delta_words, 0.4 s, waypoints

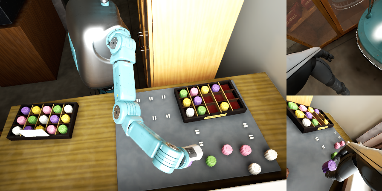R 127 729 213, 0 100 0, 94 0 33, 21, tips 15 21 125, 15 69 126, 7 44 67. L -426 1280 1175, -31 94 -14, -85 -34 -40, 96, tips 15 12 123, 21 -106 124, 4 -106 125. Base. Camera 1642, -5 81 58, 100 6 0

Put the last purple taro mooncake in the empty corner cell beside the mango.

R right 103 up 10 away 103 cw 21 close 15t501507499i500493499m500500500 L right 0 B500500500
